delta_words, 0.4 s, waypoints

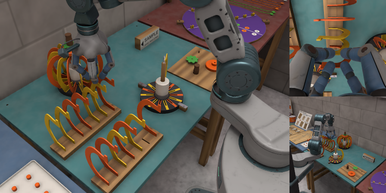R -155 555 691, 0 100 0, -11 0 99, 23, tips 0 -21 158, 21 0 157, 0 21 157, -21 0 158. Base. Camera 748, 0 69 73, 100 -1 0

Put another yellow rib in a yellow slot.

R down 31 tipaway 0 open 1t500499500i500500500m500501500r500500500 B500500500
